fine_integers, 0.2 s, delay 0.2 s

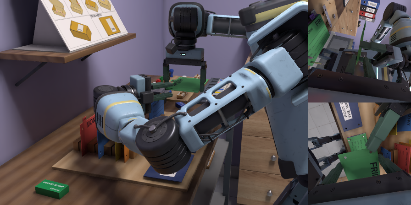R 338 5 1053, 0 0 -100, 100 -2 0, 104. L 379 47 1049, -65 -76 0, -1 0 100, 22. Base. Camera 73 1080 1357, 31 -90 -31, -95 -32 0
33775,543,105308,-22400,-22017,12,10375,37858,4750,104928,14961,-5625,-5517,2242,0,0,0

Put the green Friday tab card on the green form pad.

33635,498,99041,-22307,-22114,6,9442,35872,10273,105176,16216,-7535,-5139,2242,-3,-3,0
